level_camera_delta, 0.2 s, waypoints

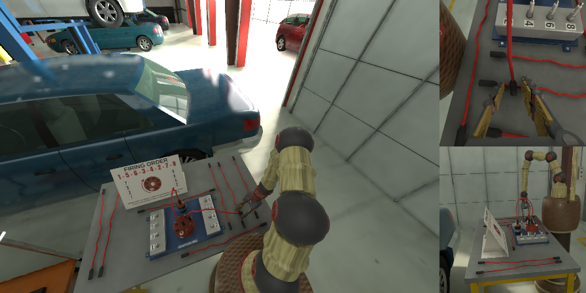R 138 988 364, -43 89 -16, -42 -4 91, 42. Base. Camera 1013, 0 71 70, 100 0 0

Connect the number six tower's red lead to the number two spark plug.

R500499499500500500460 B500500500
